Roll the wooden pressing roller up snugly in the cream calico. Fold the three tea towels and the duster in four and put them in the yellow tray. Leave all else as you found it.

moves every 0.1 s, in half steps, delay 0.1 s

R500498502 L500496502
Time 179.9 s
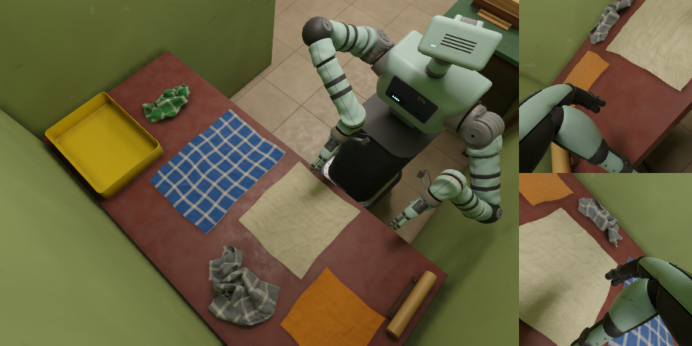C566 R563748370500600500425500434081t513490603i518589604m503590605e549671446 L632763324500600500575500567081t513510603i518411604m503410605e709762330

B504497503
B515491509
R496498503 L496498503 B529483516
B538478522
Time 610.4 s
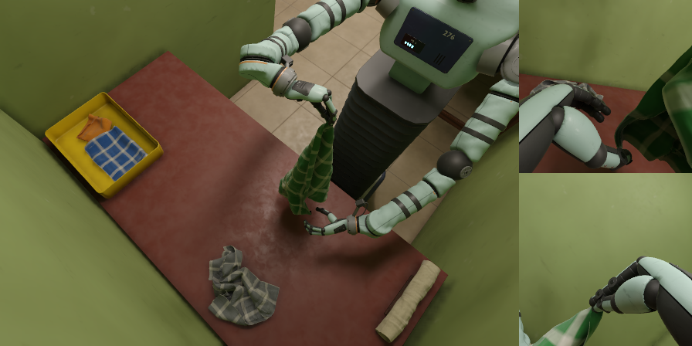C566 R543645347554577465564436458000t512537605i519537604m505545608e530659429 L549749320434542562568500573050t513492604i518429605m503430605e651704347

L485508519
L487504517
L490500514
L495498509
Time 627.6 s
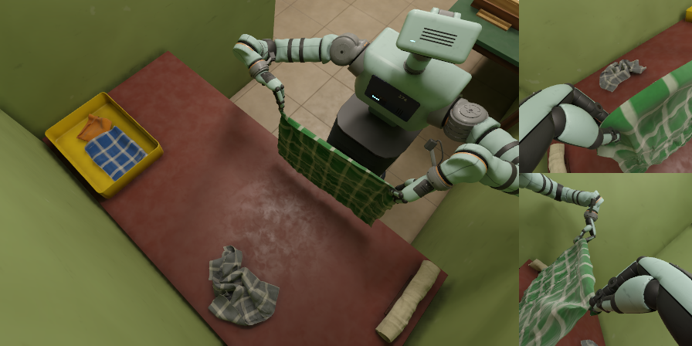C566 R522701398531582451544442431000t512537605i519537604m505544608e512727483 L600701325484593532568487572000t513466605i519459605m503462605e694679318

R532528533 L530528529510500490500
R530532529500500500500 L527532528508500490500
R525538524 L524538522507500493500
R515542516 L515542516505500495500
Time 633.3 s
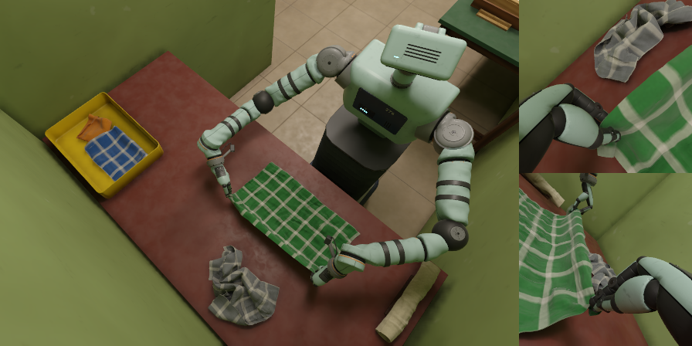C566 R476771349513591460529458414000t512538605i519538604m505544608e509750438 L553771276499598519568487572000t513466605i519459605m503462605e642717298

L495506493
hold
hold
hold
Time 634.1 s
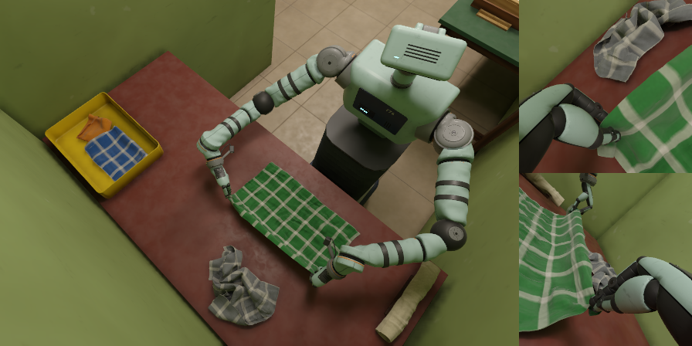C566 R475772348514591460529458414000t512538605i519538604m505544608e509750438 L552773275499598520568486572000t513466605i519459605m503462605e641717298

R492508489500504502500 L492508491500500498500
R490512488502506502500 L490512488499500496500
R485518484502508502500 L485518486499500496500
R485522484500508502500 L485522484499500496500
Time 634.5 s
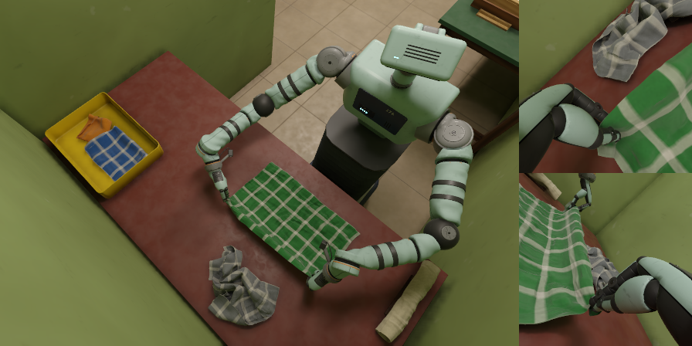C566 R472776345512591461526459413000t512538605i519538604m505544608e509749434 L549776272502598520568485572000t513466605i519459605m503462605e637719299

R487526484502508502500 L487526484501500494500
R487526486504508501500 L487526486501502494500
R490524490504508501500 L490524490499502494500
R495520493502506502500 L493522493497500494500
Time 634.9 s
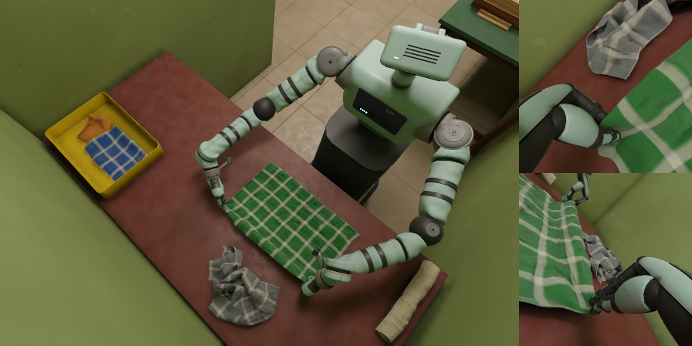C566 R469782341510592462522461411000t512538605i519538604m505544608e510748429 L546782268506598521568481571000t513466605i519459605m503462605e629722303

R497516496502506502500 L497516496
R500510498502504502500 L500510498500500498500
L500504500
L502498502
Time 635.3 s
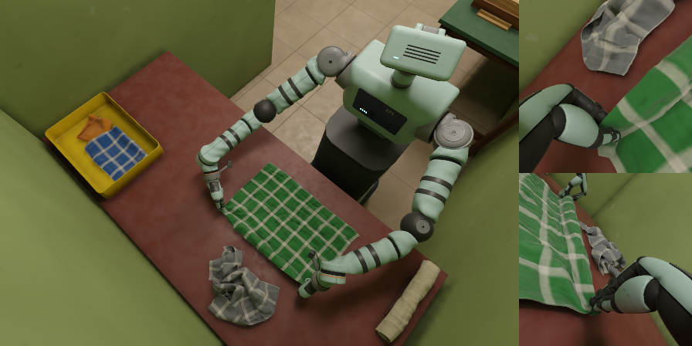C566 R468786340508593463519462409000t512538605i519538604m505545608e511747426 L545786267509598520567479571000t513466605i519458605m503462605e624724306

hold
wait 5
Rt502516494i497494497m499490495 Lt502484493i497511495m501504497
Rt501502498i499503500m498501497 Lt501496497i499499499m500493500
Rt501490499i499517501m498512498 Lt500511500i499486501m500485501
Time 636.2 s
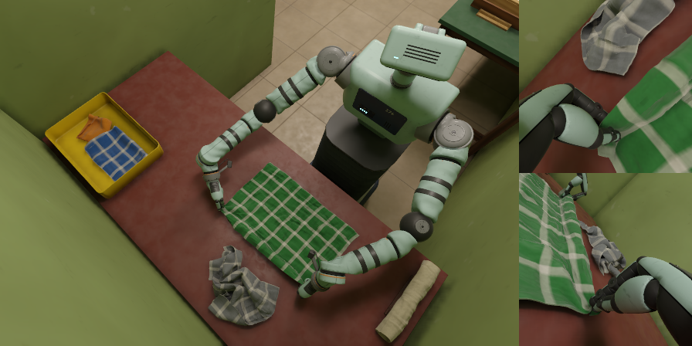C566 R467786340508593463519463409000t512537605i518539604m505544608e511747426 L545786267509598520567479571000t512466605i518458606m503462605e623724306

Rt501481500i500520501m499515498 Lt500516500i500483500m500480500
Rt503479499i500517501m500514498 Lt500517500i499483499m501483499
Rt501487500i500510500m500507499 Lt500510500i500491499m501490499
Rt500495500 Lt500504500m501496500
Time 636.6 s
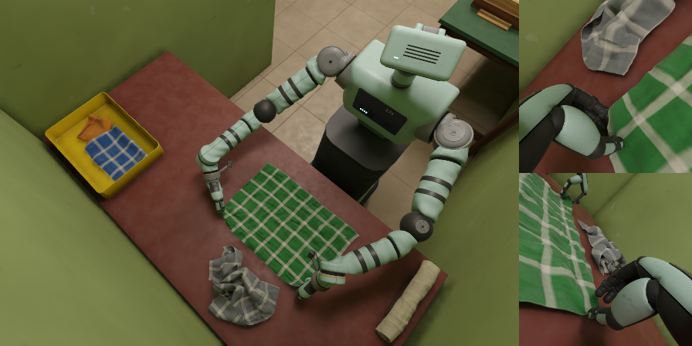C566 R467786340507593463519463409022t513523605i518556605m503558605e511747426 L545786267509598520567479571023t512479604i518443606m503443605e623724306

hold
hold
Lt500499500
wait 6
R503496504 L502496500498500502500
R497496505502500500500 L501498496495500505500
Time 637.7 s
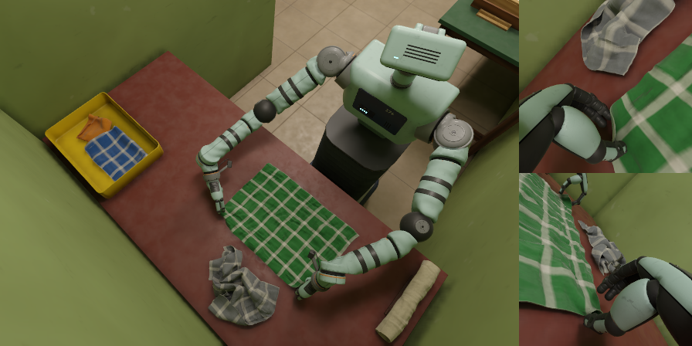C566 R467786340507593463519463409030t513518605i518560605m503561605e511747426 L545786267509598520567479571030t513482604i518439605m504439605e624724306

R491494508504502501500 L500498490489500508500
R486494513506504501500 L501498482486500513500
R481492518506504501500 L500496476483500517500
R477488520506506501500 L497490472479500522500
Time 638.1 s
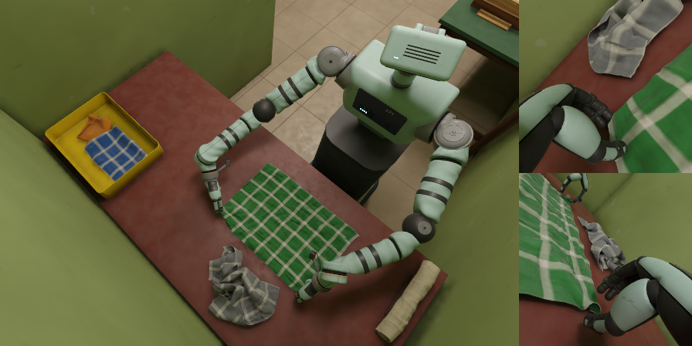C566 R465786342507594466518465408030t513518605i518560605m503561605e510745425 L544787264503599513568488572030t513482604i518439605m504439605e626725305

R477480520509506503500 L500482476477502520500
R481470522511504502500 L507472483476502516500
R490460524509502503500 L510460488480506512500
R500452522509500503500 L513452494485512505500
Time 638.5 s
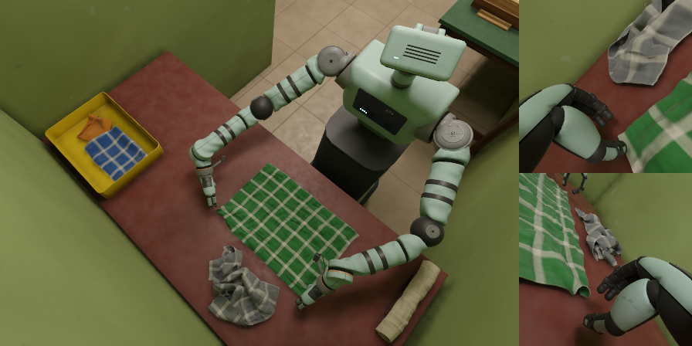C566 R459783346505596472515472405030t513518605i518560605m503561605e507742427 L543783258489599496569510572030t513482604i518439605m504439605e633725302

R508452521508500501500 L513450502487516498500e518472489
R518452519506498501500 L507452507493520497500
R524454520506496501500 L504456511497522496500
R526458524508492501500 L505460517499526496500
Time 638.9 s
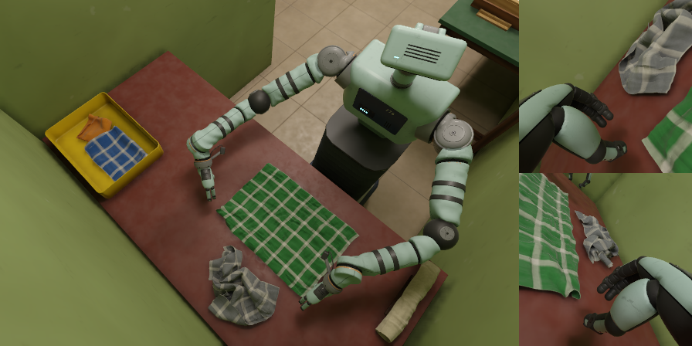C566 R461772351503598478516478404030t513518605i518560605m503561605e504741435 L545772257487599488578517560030t513482604i518439605m504439605e639718299

R528460523508490501500 L504464524501528496500
R533464525506490501500 L503470526503528495500
R534468522506490501500 L499474529503528495500
R532474519504490499500 L499478529506526497500
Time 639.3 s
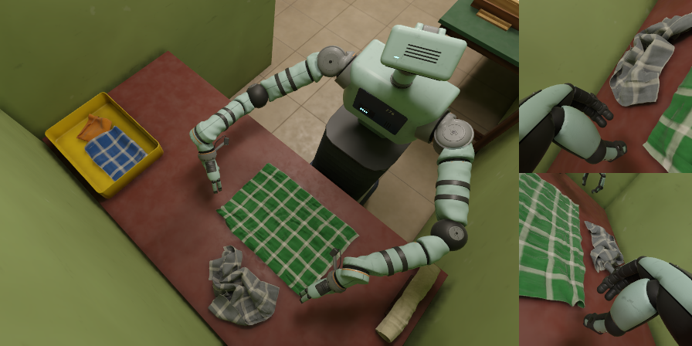C566 R467764356503599484522484404030t513518605i518560605m503561605e502740441 L545766262489599492590514542030t513482604i518439605m504439605e641715298

R525480516504490499500 L500486522506522497500
R519486513 L499492516504516497500
R513490506500496500500 L500494512
R507494503 L501494506502502500500
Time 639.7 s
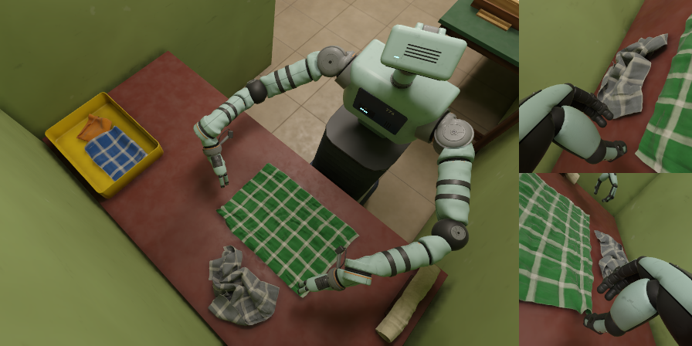C566 R472761359503599487527486405030t513518605i518560605m503561605e502740444 L545763266490599496595511530030t512482604i518439605m504439605e641715298

hold
L502498502
hold
hold
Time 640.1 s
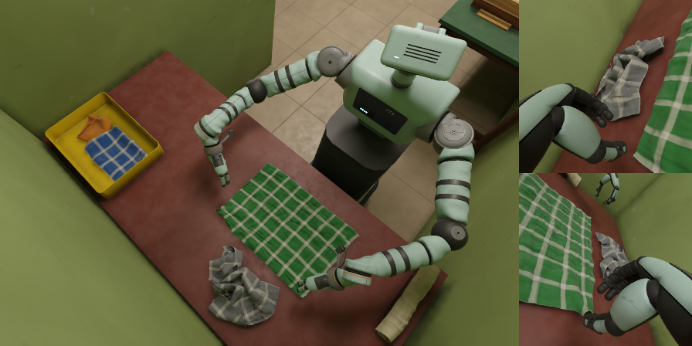C566 R472761359504599486529486405030t513518605i518560605m503561605e502740444 L545763267490599497595510529030t512482604i518439605m504439605e641715298

B501500499
B505498489
B511494472
B517490457
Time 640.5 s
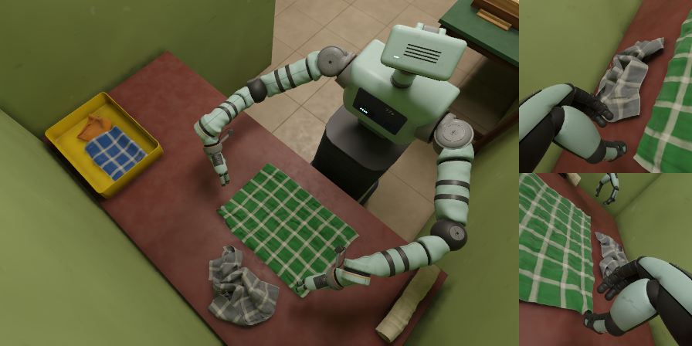C566 R470760363503599486526486405030t513518605i518560605m503561605e500740448 L540763268489599497596511526030t512482604i518439605m504439605e633715296

B520489450
B519489452
B514492464
B507496482
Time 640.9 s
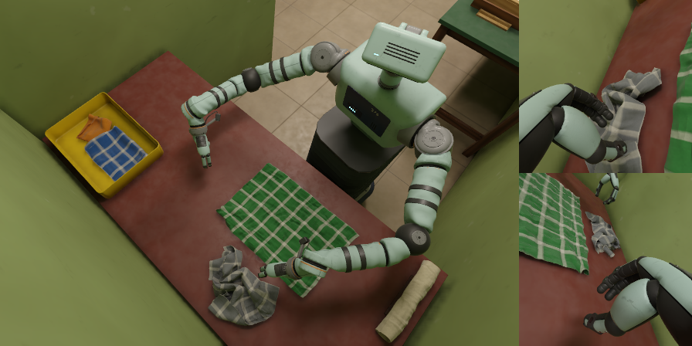C566 R453761381502599486514486402030t513518605i518560605m503561605e496740460 L511764278490599499599510514030t512482604i518439605m504439605e611715294

hold
hold
hold
hold
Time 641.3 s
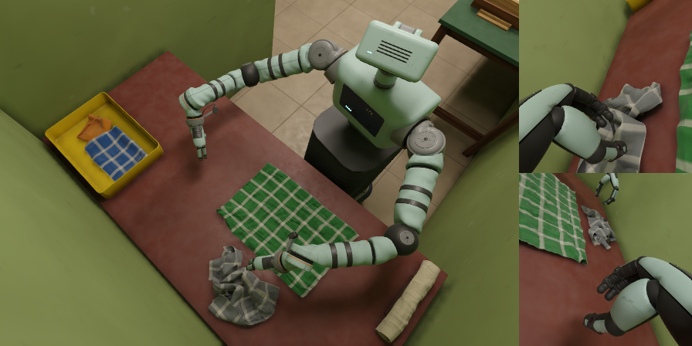C566 R451760386501599486511486402030t513518605i518560605m503561605e496740464 L506763282489599499599511511030t512482604i518439605m504439605e606714294

hold
hold
hold
hold
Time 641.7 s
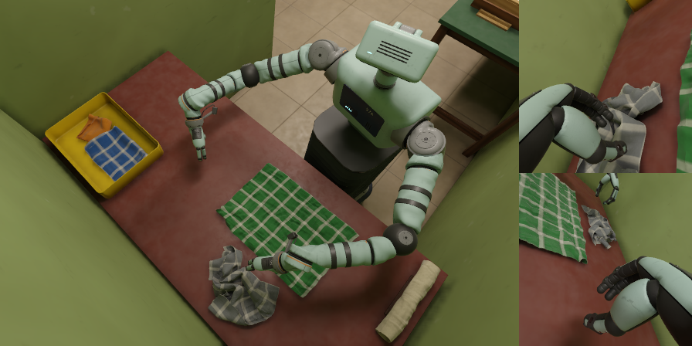C566 R450761386501599486511486402030t513518605i518560605m503561605e496740463 L505763282490599499599510511030t512482604i518439605m504439605e605715294

hold
R515498495500498500500t500499500i499501500m500501500 L503498504500502500500t500502500i500498500m500498500
R531498491502494500500t500493500i499507500m500506500 L505498505500506500500t500508500i500493500m500492500
R548496485502490500500t500488500i500512500m500512500 L507496507500510498500t500513500i500488500m500487500
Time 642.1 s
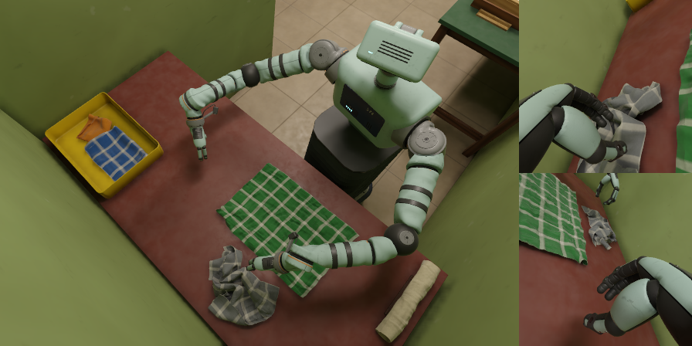C566 R452761385501599486511486402030t513518605i518560605m503561605e496740464 L505763282490599499599510510031t512482604i518439605m504439605e605715294

R566496480502488500500t500489500i500512500m500511500 L510496510500514498500
R579500476502486502500i500507500 L510498512500518498500
R586500471502484502500 L511500514502520498500
R590502470504482499500t500498500 L509502515502520498500
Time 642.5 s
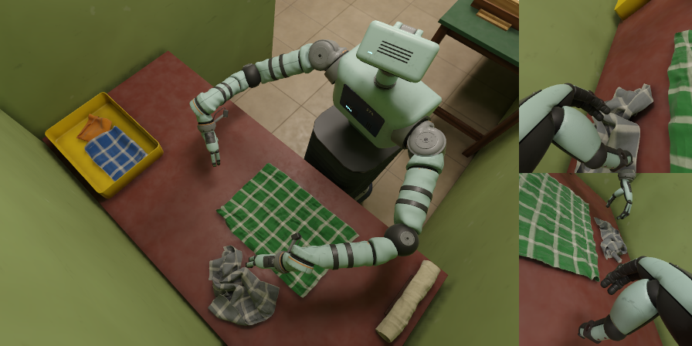C566 R465761381501599488520488403053t513507605i518573605m503573605e497742465 L507763284491600499600509500054t512494604i518427605m504427605e606716294

R590502470504482499500 L507502515500520498500
R588502468504482499500 L507502517500520498500
R588502468502482500500e507516470 L507502517500520498500
R588504468502482500500e508518466 L509502517500522498500
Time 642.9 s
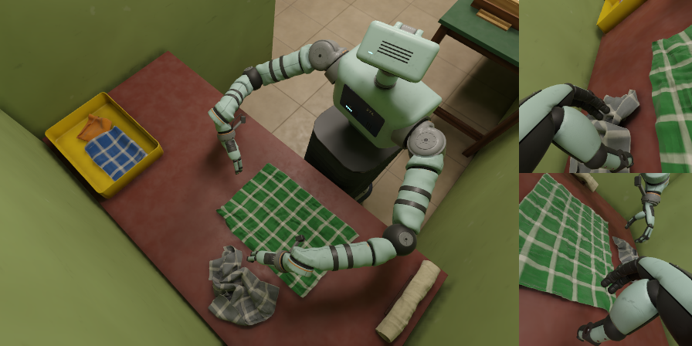C566 R487762373502600492534492406056t513505605i518573605m503573605e499746462 L508765287493600501598507482056t512495604i518427605m504426605e605718295

R590504468502482500500e508514464 L509504517500522498500
R588504466502480502500e507510460 L507504519499522496500
R586506467504480501500e509510456 L506504521497524496500
R588508468504480501500 L504506522498526498500
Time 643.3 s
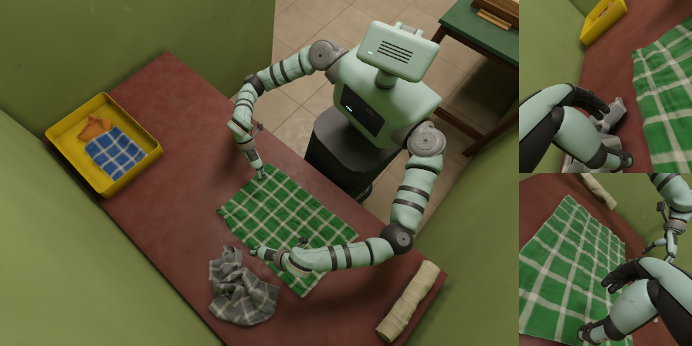C566 R504764367502600494546494411056t513505605i518573605m503573605e500748456 L509766290495600502594505467056t512495604i518427605m504426605e604719296

R588512468502480502500 L502508524500528498500
R586514467502480502500 L503510526499528496500
R584516467502480502500 L501512526497528496500
R584520467502480502500e527516445 L501516526498526498500
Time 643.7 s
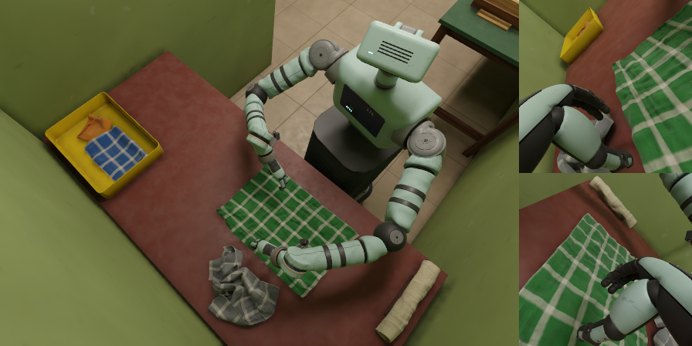C566 R526767359501600498561498420056t513505605i518573605m503573605e504751443 L510769296498600501584503446056t512495604i518427605m504426605e599722299

R582526467502482502500e533520445 L503520526498524498500
R579530466502486502500e538520449 L501524520498520498500
R573534465502490500500e540522452 L501528516498516498500
R560542469500494500500 L502538512500510498500
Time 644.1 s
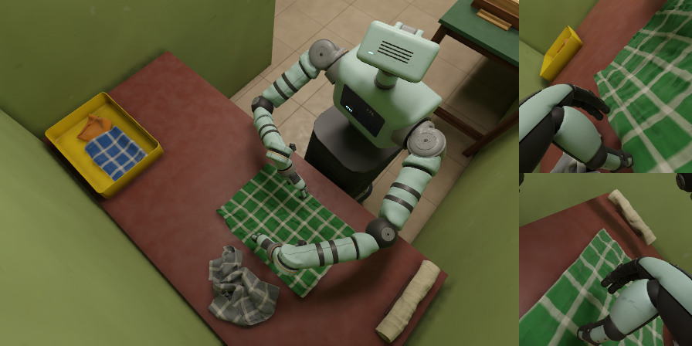C566 R542773352500600500569500428056t513505605i518573605m503573605e510754434 L509774300499600500575501433056t512495604i518427605m504426605e596724301

R543548476 L501546506
R528540485 L500538502
R517528491 L502528502
R508514497 L503512504
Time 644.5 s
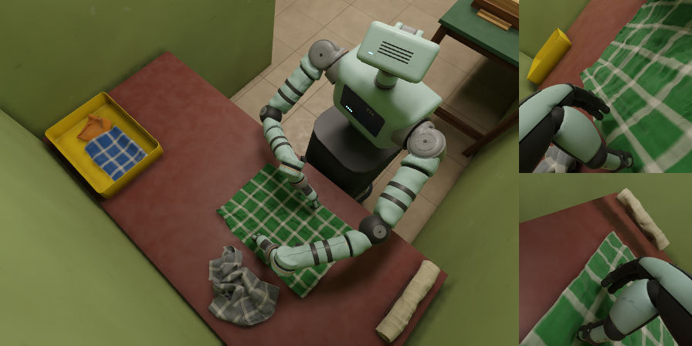C566 R552784346500600500571500430056t513505605i518573605m503573605e518760428 L509784301500600501572500430056t512495604i518427605m504426605e592730305

R502502502 L501500504
hold
hold
hold
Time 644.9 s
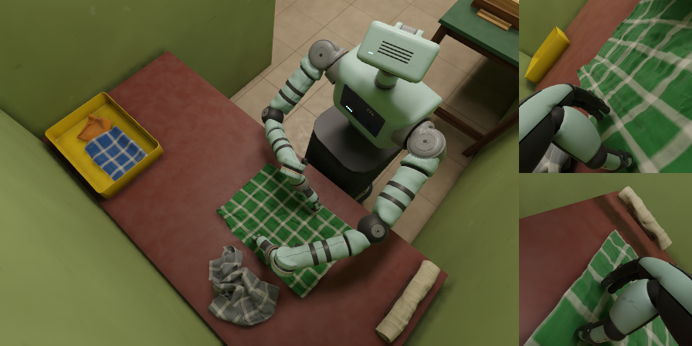C566 R553785345500600500571500430056t513505605i518573605m503573605e519760428 L509785301500600500572500430056t512495604i518427605m504426605e592730305

hold
R498498502 L503496504
hold
L501496504
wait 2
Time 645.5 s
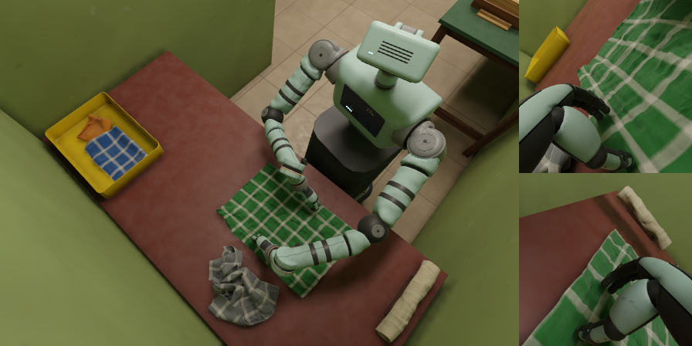C566 R552786345500600500571500430056t513505605i518573605m503573605e519760428 L509785301500600500572500430056t512495604i518427605m504426605e592730306

hold
R501500504 L503500504
R501506504500498500500 L503506504
R501512504 L502512502
R503516504 L504516501
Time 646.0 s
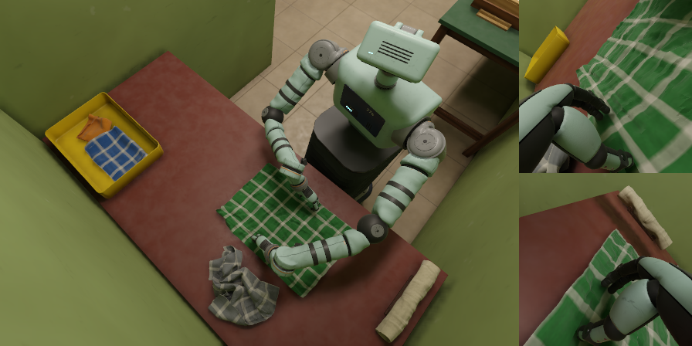C566 R552787346500600500572500430056t513505605i518573605m503573605e519760429 L509786301500600500572500430056t512495604i518427605m504426605e592730306

R503512504 L505512503498500500500
R500508502 L503508504
hold
hold
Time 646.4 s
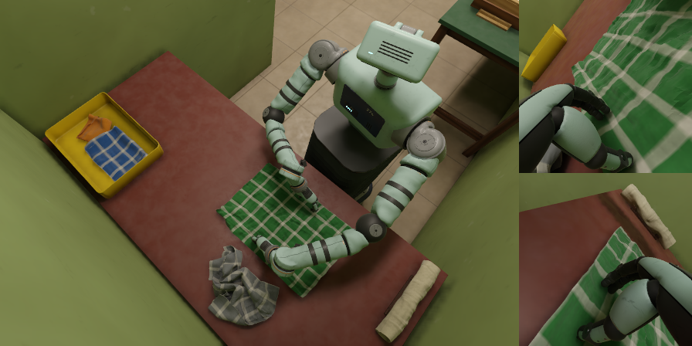C566 R553790346500600500572500430056t513505605i518573605m503573605e520762430 L509790301500600500572500430056t512495604i518427605m504426605e592732307

hold
R502498502
R502502502 L502500502
R501504504
R501502504 L503498504
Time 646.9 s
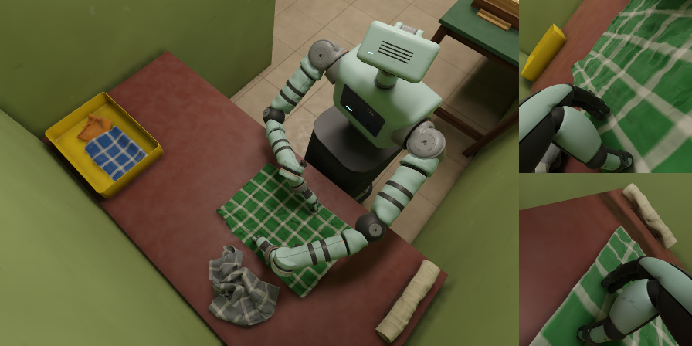C566 R553791346500600500572500430056t513505605i518573605m503573605e520762430 L509791301500600500572500430056t512495604i518427605m504426605e591732307

R500502502 L503498504
R500504502 L503500504
hold
Rm501500501 L500502502
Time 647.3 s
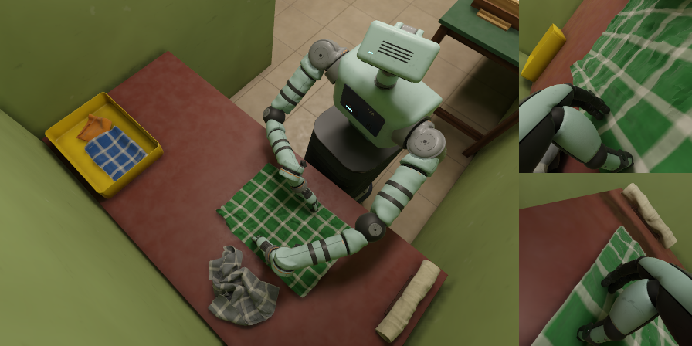C566 R553791346500600500572500430056t512505605i517573605m503573605e521762430 L509791301500600500572500430056t512495604i518427605m504426605e591732307

Lm500500501
Rt501501499i501501500
hold
Rm500501501
hold
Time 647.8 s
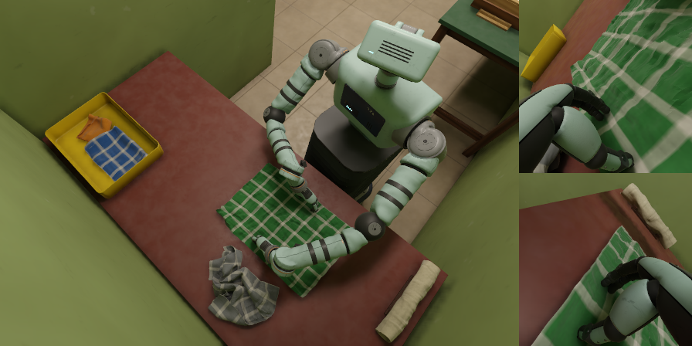C566 R553791346500600500572500430056t513505604i518574605m504573605e521762430 L509791301499600500572500430056t512496604i518427605m504427605e591732308

Rt500507500i500495500m500495500 Lt500494500i500506500m500505500
hold
Rt500507501i500495500 Li500506500
Ri500495500m500495500 Lt500495500i500505500m500505500
Rt500505500i500495500m500495500 Lt500495500i500505500
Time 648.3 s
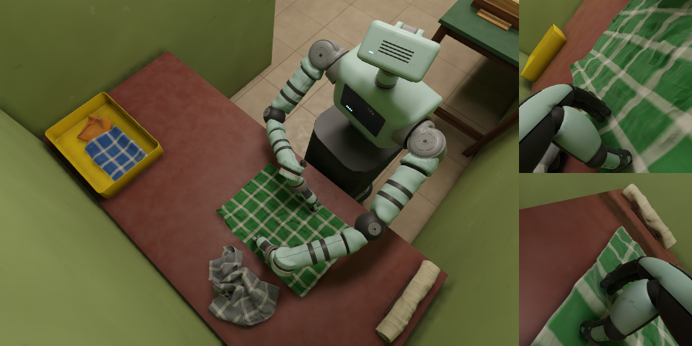C566 R553791346500600500572500430048t513510604i518570605m503570605e521762430 L509791301499600500572500430048t512492604i518432605m504431605e591732308

Rt500504500i500495500 L504504499t500495500i500505500m500504500
Rt500504500i500495500m500496500 Lt500495500i500505500m500504500
Rt500504500i500495500m500496500 Lt500495500m500504500
Rt500504500i500495500m500496500 L502502502i500504500m500504500
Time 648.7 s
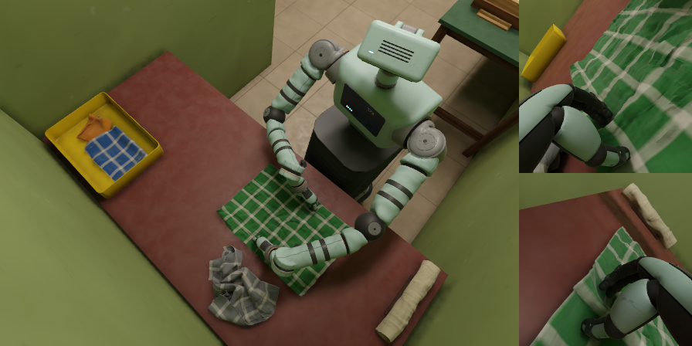C566 R553791346500600500572500430040t513512604i518566605m503565605e520762430 L509791301499600500572500430040t512488604i518436605m504436605e591732308

Rt500505500i500495500m500496500 Lt500495500i500504500m500504500
Ri500495500m500496500 Li500504500m500504500
Rt500505500i500495500m500496500 Lt500495500i500504500m500504500
Rt500505500i500495500m500496500 Li500504500m500504500
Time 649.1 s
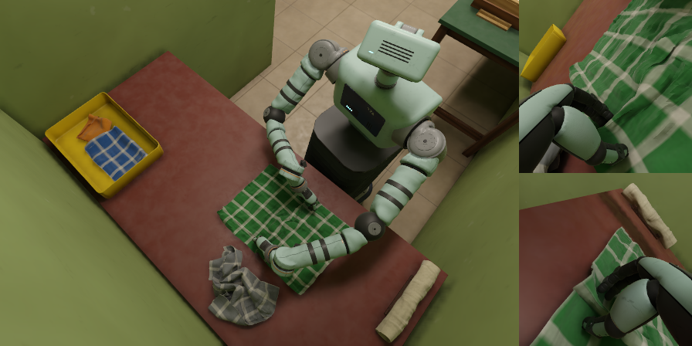C566 R553791346500600500572500430032t513515605i518560605m503559605e520762430 L509791301500600500572500430031t512484604i518441605m504441605e591732308

R500502502t500505500i500495500m500496500 Lt501495500i500504500m500504500
Rt500505500i500495500m500496500 L502504500t501495500i500504500m500504500
R498504500t500505500i500495500m500496500 Li500504500m500504500
Rt500506500i500495500m500496500 Lt500495500i500504500m500504500
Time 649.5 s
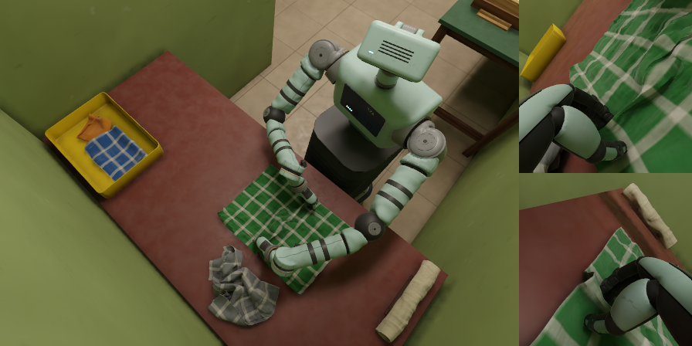C566 R553791346500600500572500430023t512519605i518555605m504555605e520762430 L509791301500600499572500430023t513481605i518446605m504446605e591732308

Rt500506500i500495500m500496500 L502502502t500495500i500504500m500504500
R500504502t500506500i500495500m500496500 Lt500494500i500504500m500504500
Rt500506500i500495500m500496500 Lt500494500i500504500m500504500
Rt501506500i500495500m500496500 Lt500494500i500504500m500504500
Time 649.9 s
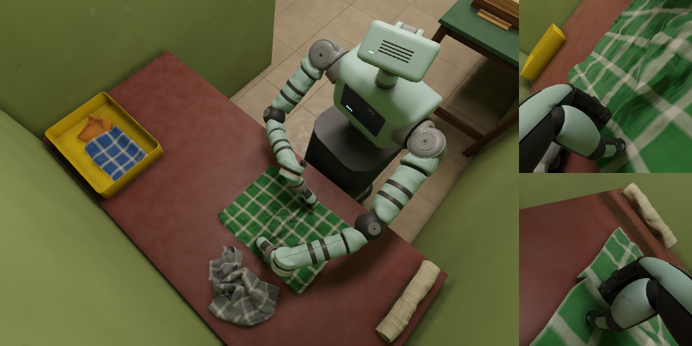C566 R553791346500600500572500430014t512524605i518550605m504550605e520762430 L509791301500600499572500430016t513478605i518449605m504450605e591732308

Rt501506500i500494500m500496500 Lt500494499i500504500m500504500
Rt501507499i500494499m500495500 L502504502t500493499i500505500m500505500
Rt500507500i500494499 Lt500494500i500505500m500505500
R500502502i500495498m500495500 Li500505500m500505500
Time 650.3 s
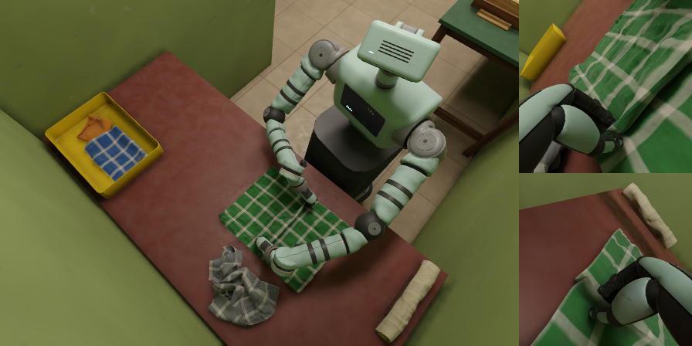C566 R553791346500600500572500430003t512529605i518544606m504546605e520762430 L509791301500600499572500430007t512473605i518454605m504454605e591732308

Rt500501500m500495500 L504502501i500505499m500505500
R500504500i499497499m500494499 Lt500499499i500506498m500505499
Rt501512496i498495498m500497498 L502504502t501489497i499506498m500503498
Rt503526490i497487494m501494496 Lt503475490i498514494m500507496
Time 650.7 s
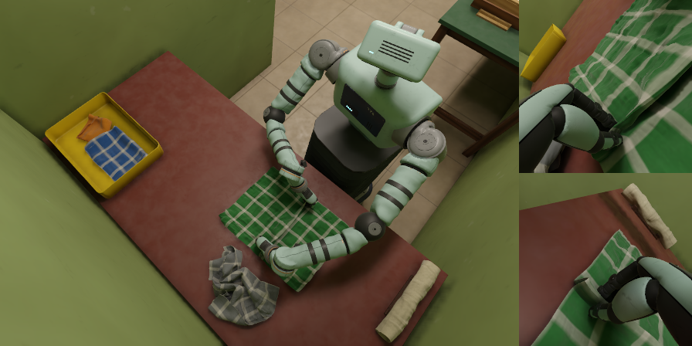C566 R553791346500600500572500430000t512529606i519543606m503542606e520762430 L509791301500600499572500430001t512472605i518459605m504459606e591732308

Rt505538480i497478488m501490493 Lt505463481i497521488m501511493
Rt506540477i496477487m501487492 Lt506461478i497523486m501513492
hold
hold
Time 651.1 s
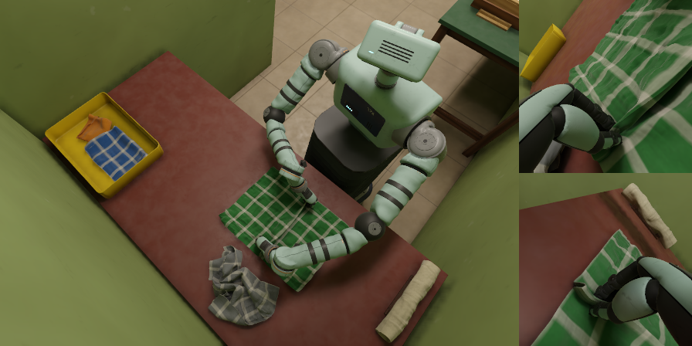C566 R553791346500600500572500430000t512531605i519542605m504543606e520762430 L509791301500600499572500430000t512470605i517459605m502458605e591732308

Ri497477486
Ri497476486
R498506502
hold
R500504502 Li497524486
hold
hold
Lt506461478
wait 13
R498500500t505535482i498480489m501488494 L502498502t505466482i497521488m501512493
R498494500t505531485i498482491m501490495 L504494501t504469485i498519490m501510494
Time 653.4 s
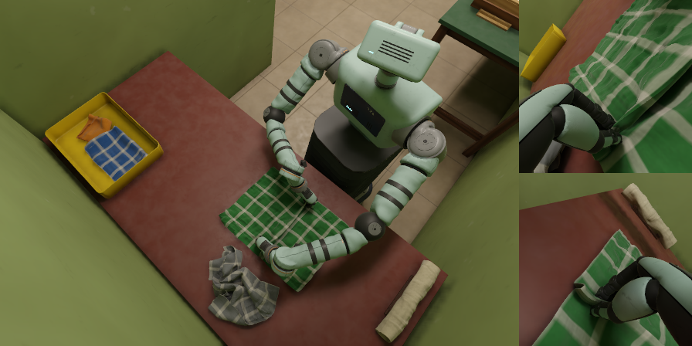C566 R553791346500600500572500430000t512532605i518542605m503543606e520762430 L509791301500600499572500430000t512470605i518459605m503458606e591732308

R500486502t504528487i498484492m501491495 L504486501t503472488i498517492m501509495
R500478502t504527488i499485493 L502478502t503474489i498515492
R500474502t503525489i499486493m499491495 L503472504t503475490i498514493m500508496
R500472500t503524490i499487494m500492496 L505470505t502476491i498513494
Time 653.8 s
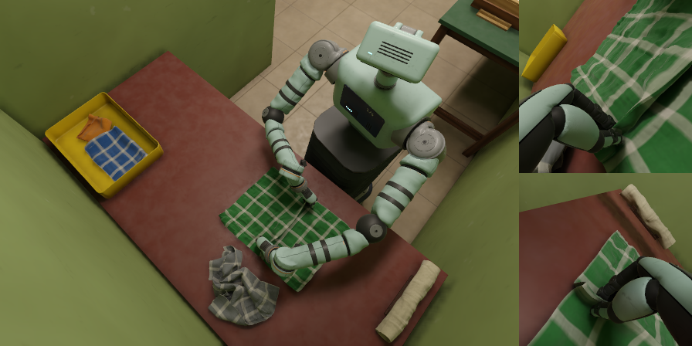C566 R552788346500600500572500430000t511532605i517542605m503544606e519760429 L509788301500600500572500430000t513470605i518459605m506458606e593731306

R500472500500500498500t504523491 L505472503502500500500t502477491i498513494
R500476500 L502476502t502478492
R498480500t504522491i502488495m501493496 L502480502
R500486502 L503486504
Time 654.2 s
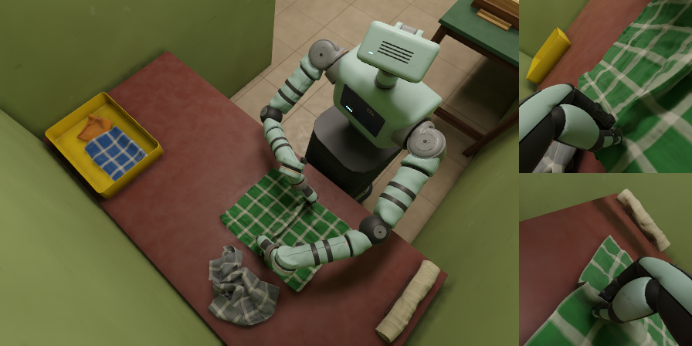C566 R552783345501600500572500430000t510531605i514542605m503544606e517758428 L510783301500600500572500430000t513470605i519459605m505457606e593729304

Rt504522492 L503492504
R500496502
Lt502479492
Rt503521492
Li498513494
